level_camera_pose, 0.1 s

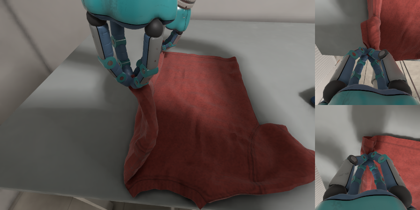R 12 201 425, -33 92 22, 57 38 -73, 0, tips 0 -6 124, 9 0 124, 0 4 122, -5 0 124. L -35 119 161, -14 99 2, 78 10 62, 1, tips 0 8 124, 8 0 125, 0 -6 125, -9 0 124. Base. Head 0 48. Camera 254, 0 74 67, 100 0 0
R503550356467592522557538427000t500500500i500500500m500500500r500500500 L491530290486599502578510562001t500500500i500500500m500500500r500500500 B500500500 E500500

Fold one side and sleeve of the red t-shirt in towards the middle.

R502550356469592524557538427000t500529476i462500464m500466467r537500461 L486530291485599502578511562000t500470476i460500460m500539460r539500463
